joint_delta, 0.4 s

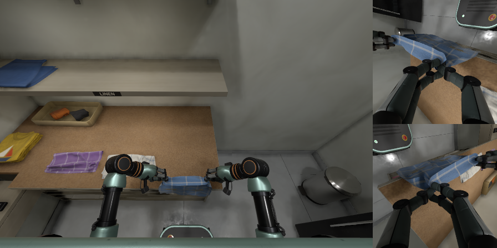R joints -15 1 120 38 -94 -72, 358 -101 931, 13 60 -79, 17 77 61, 0, tips 0 -10 144, 12 1 146, -12 -6 142. L joints -13 1 118 39 -96 -75, 359 98 931, 8 -61 -79, -11 78 -61, 0, tips 0 14 143, 12 3 145, -12 11 140. Torso joints 836. Base. Head 0 50. Camera 129 0 1594, 64 0 -77, 0 -100 0

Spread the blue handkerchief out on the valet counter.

R545483436459504483500t500521488i500480489m500492495 L542480439450504476500t500483491i500516490m500506496 B500500500
